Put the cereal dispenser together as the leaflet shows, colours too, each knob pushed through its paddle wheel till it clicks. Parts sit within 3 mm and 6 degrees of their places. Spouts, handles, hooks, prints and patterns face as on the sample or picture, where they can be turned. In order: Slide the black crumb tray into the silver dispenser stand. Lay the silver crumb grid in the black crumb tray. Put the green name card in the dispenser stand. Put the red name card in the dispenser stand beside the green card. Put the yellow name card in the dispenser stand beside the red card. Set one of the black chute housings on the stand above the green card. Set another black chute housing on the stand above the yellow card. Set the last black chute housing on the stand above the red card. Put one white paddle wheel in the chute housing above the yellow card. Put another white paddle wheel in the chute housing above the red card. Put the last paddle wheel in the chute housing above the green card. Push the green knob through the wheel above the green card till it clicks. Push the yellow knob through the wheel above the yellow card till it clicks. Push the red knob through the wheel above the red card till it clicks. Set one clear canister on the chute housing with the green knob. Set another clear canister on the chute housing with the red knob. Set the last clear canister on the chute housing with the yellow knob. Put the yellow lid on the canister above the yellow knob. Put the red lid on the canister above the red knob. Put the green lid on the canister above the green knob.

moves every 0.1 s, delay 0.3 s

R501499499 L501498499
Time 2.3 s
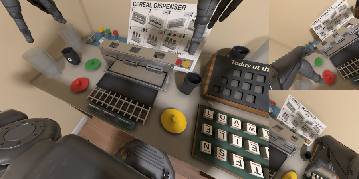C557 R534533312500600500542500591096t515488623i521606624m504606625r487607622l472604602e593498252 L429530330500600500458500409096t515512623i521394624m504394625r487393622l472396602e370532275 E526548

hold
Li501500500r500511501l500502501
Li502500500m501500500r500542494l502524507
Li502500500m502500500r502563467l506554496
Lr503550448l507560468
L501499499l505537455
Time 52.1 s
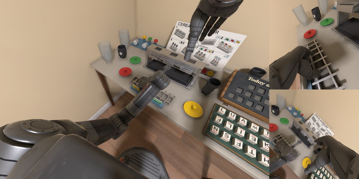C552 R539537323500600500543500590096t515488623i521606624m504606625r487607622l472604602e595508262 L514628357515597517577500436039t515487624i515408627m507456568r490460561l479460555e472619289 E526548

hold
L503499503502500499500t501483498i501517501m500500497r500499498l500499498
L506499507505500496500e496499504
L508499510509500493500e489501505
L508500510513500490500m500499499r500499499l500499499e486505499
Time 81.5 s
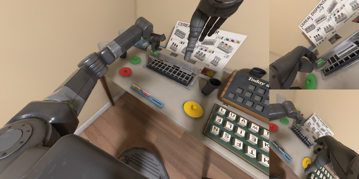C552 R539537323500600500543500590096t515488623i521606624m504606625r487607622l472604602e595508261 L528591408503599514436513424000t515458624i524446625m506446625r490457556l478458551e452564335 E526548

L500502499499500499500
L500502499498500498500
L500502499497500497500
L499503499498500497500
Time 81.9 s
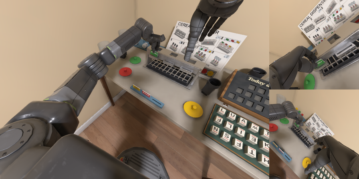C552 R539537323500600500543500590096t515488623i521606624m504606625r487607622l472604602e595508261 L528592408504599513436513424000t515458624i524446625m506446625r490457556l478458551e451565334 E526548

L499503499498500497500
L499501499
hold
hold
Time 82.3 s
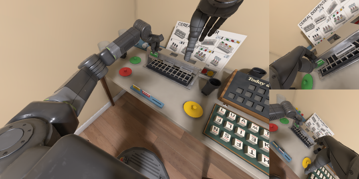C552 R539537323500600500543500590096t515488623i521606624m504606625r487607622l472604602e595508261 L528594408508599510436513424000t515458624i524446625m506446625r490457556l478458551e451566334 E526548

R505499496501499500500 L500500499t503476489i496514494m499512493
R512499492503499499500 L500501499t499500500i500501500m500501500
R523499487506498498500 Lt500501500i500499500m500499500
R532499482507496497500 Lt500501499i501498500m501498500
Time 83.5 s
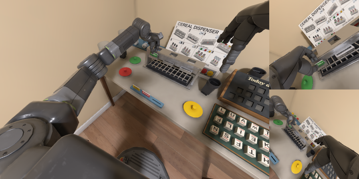C552 R559538313506598517534482592096t515488623i521606624m504606625r487607622l472604602e614514244 L527591407509599509437513424016t515469624i524439625m506435625r490459559l479460554e450566335 E526548

L488518456r500500502l500500502
L489521454501500499500r500500502
L489524454l500500502
L489524454501500500500l501500501
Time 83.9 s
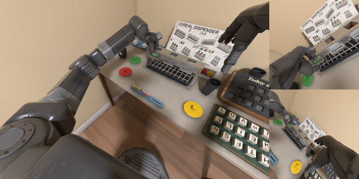C552 R559538313506598517534482592096t515488623i521606624m504606625r487607622l472604602e615514244 L523589394510599511437514424015t515468624i524438625m506438625r490460564l478460557e438568333 E526548

L490524453l501500501
L490523454501500499500
L490523454l500501501
L489523455
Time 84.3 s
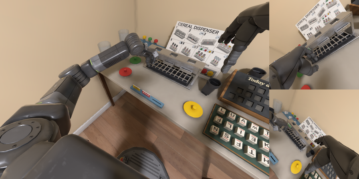C552 R559538313506598516535483592096t515488623i521606624m504606625r487607622l472604602e615515244 L519599376510599513437516424014t515468624i524438625m506438625r490460566l479460559e426576328 E526548

L490523455501501500500e480510487
L490524455
L491521459501500499500
L492518465
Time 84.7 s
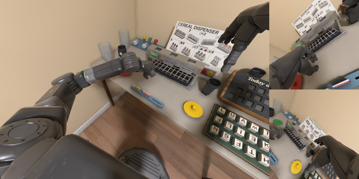C552 R559538313506598516535483592096t515488623i521606624m504606625r487607622l472604602e615515244 L514609358511598514437518424014t515468624i524438625m506438625r490460566l478461560e417582322 E526548

L494512475
L496507484
hold
L500500497
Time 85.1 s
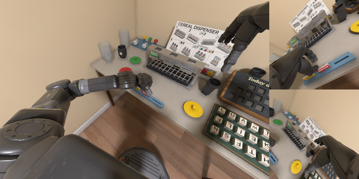C552 R560537313506598517535483592096t515488623i521606624m504606625r487607622l472604602e615515244 L511616344512598515437519425014t515468624i524438625m506438625r490460566l478461560e412586317 E526548

hold
hold
hold
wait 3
R500499498
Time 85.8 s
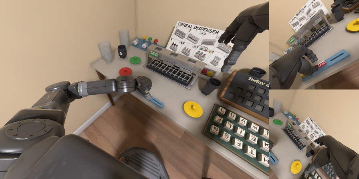C552 R559538313506598516535483592096t515488623i521606624m504606625r487607622l472604602e615515244 L511617342512598515437519424014t515468624i524438625m506438625r490460566l478461560e411587317 E526548

R500498498
hold
R500498498
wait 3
L500504499
L500509499500500501500
L501512499
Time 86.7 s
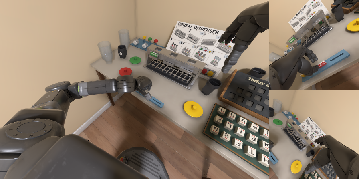C552 R559537313506598516535483592096t515488623i521606624m504606625r487607622l472604602e615514244 L511617342512598515437519424014t515468624i524438625m506438625r490460566l478461560e411586317 E526548

L501511499
L500508499
hold
hold
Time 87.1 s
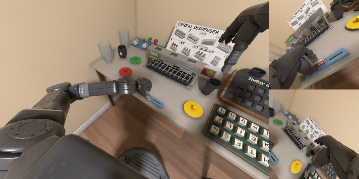C552 R559537313506598516535483592096t515488623i521606624m504606625r487607622l472604602e615514244 L511621342511598515437518425014t515468624i524438625m506438625r490460566l478461560e411588316 E526548

hold
L500499499t500496500i500505500m500505500
L500500499
Li500505500m500505500
L500500499t500497500i500506500m500505500
Lt500497500i500505500m500505500
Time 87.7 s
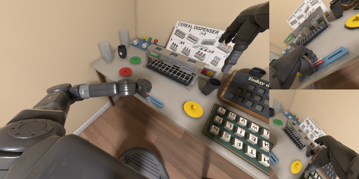C552 R559537313506598516535483592096t515488623i521606624m504606625r487607622l472604602e615514244 L511623342511598515437518424010t515466624i524441626m506441625r490460566l478461560e411589315 E526548

Lt500497501i500505500m500505500
Lt501493498i499505498m499504498
L500498499t503474488i496513494m499512493r500500498l501499498
L500494499t506459475i494520489m498519487r500500497
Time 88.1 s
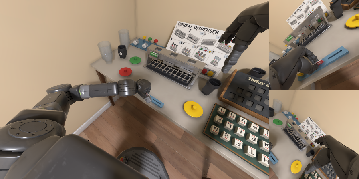C552 R559537313506598516535483592096t515488623i521606624m504606625r487607622l472604602e615514244 L511623342511598515437518424002t515463624i524447626m507446626r490460566l478461560e411589315 E526548

L501487500t507456470i494523487m497521485r500500497l501500497
L506479506t507456471i493525487m496523485r500500497l500500497
L513473515500500501500r500500497
L523472525i493525486r500500497l500500498e528489520
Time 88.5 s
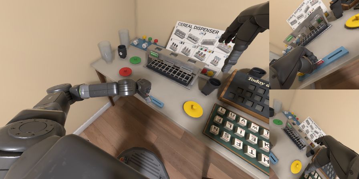C552 R559537313506598516535483592096t515488623i521606624m504606625r487607622l472604602e615514244 L511622342511598515437518424000t515460623i524448625m507448625r490460564l479460558e412588316 E526548

L530473532500500502500r500500497l501499498e535488522
L533474536
L533474537501500502500i493524487r500499497l500499498
L531474536
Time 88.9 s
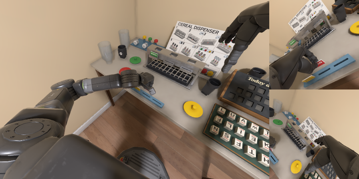C552 R560537313506598517535482592096t515488623i521606624m504606625r487607622l472604602e615514244 L518612350510598514437518424000t515460623i524449626m507448625r490460560l479461555e422584323 E526548

L531473535502500501500
L532474535t508457471i493524486r499499499l500499498
L533474535501500501500
L532475536501500501500
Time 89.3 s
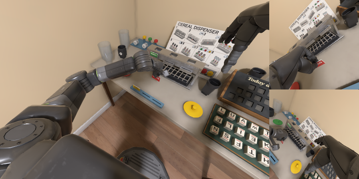C552 R559537313506598516535483592096t515488623i521606624m504606625r487607622l472604602e615514244 L530602365508599515436516424000t514460623i523449626m507448625r490459557l479459552e438579330 E526548

L531476535501500501500i493524487r500499499e540474507
L526481531502500501500
L520488524502500501500
L512499514
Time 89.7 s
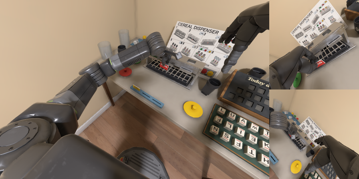C552 R559537313506598516535483592096t515488623i521606624m504606625r487607622l472604602e615514244 L544592380506599515436515425000t514460623i524449625m507447625r490458557l478458551e455570333 E526548

L504507505
L499507500
hold
hold
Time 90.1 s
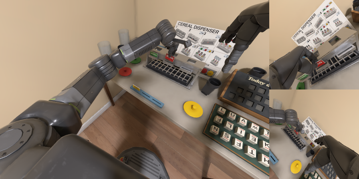C552 R559537313506598517535483592096t515488623i521606624m504606625r487607622l472604602e614514243 L551589388504599516436515425000t514460623i524448626m507447625r490457556l478458551e462566333 E526548

hold
hold
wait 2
L499499499499497499500
L499500500499495499500
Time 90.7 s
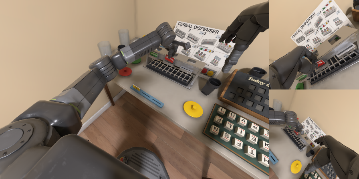C552 R559537313506598517535483592096t515488623i521606624m504606625r487607622l472604602e614514243 L551590389505598517436516425000t514460623i524448626m507447625r490457556l478458551e462567333 E526548

L500501500
L500503499500498500500
L499503499t508457472m497524484r500499500
L499503499499500499500
L499502500498500498500
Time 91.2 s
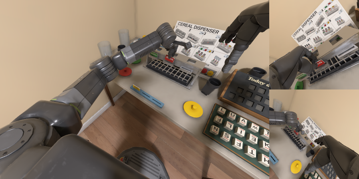C552 R559537313506598517535483592096t515488623i521606624m504606625r487607622l472604602e614514243 L551591389505599516439516422000t514460623i524448626m507447625r490457556l478458551e463567333 E526548

L498503500497500497500
L498503500497500496500
L498503500498500497500
L499501500499500498500
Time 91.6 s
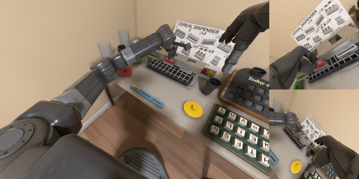C552 R559537313506598517535483592096t515488623i521606624m504606625r487607622l472604602e614514243 L551593389506599514440515421000t514460623i524448626m506448625r490457556l478458551e462569333 E526548

hold
L499499499
hold
hold
